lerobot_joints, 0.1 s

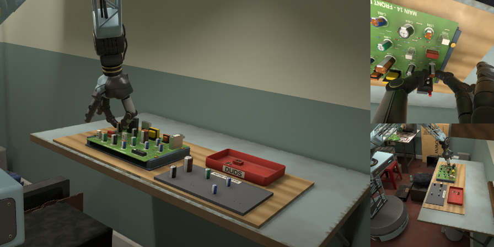R joints -20 46 21 92 -35 33 -45, 731 443 879, 25 10 -96, -28 96 3, 11, tips 0 -18 175, 30 110 169, 0 16 178, -30 109 168. Torso joints 478. Base. Camera -1 -534 1213, 71 66 -26, 69 -72 8
{"j1.pos": -20.0, "j2.pos": 46.0, "j3.pos": 21.4, "j4.pos": 91.9, "j5.pos": -35.2, "j6.pos": 32.9, "j7.pos": -44.7, "grip.pos": 7, "thumb_x.pos": 0.0, "thumb_y.pos": -18.3, "thumb_z.pos": 175.0, "index_x.pos": 30.3, "index_y.pos": 109.5, "index_z.pos": 169.1, "middle_x.pos": 0.0, "middle_y.pos": 15.7, "middle_z.pos": 177.6, "ring_x.pos": -30.3, "ring_y.pos": 109.3, "ring_z.pos": 168.1, "t1.pos": 477.6, "forward.pos": 0.0, "left.pos": 0.0, "turn_left.pos": 0.0}

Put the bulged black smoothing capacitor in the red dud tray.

{"j1.pos": -20.0, "j2.pos": 46.0, "j3.pos": 21.4, "j4.pos": 91.9, "j5.pos": -35.2, "j6.pos": 32.9, "j7.pos": -44.7, "grip.pos": 0, "thumb_x.pos": 0.0, "thumb_y.pos": 4.6, "thumb_z.pos": 164.2, "index_x.pos": 30.3, "index_y.pos": 105.2, "index_z.pos": 171.5, "middle_x.pos": 0.0, "middle_y.pos": -20.7, "middle_z.pos": 157.7, "ring_x.pos": -30.3, "ring_y.pos": 101.5, "ring_z.pos": 173.0, "t1.pos": 477.5, "forward.pos": 0.1, "left.pos": 0.0, "turn_left.pos": 0.0}
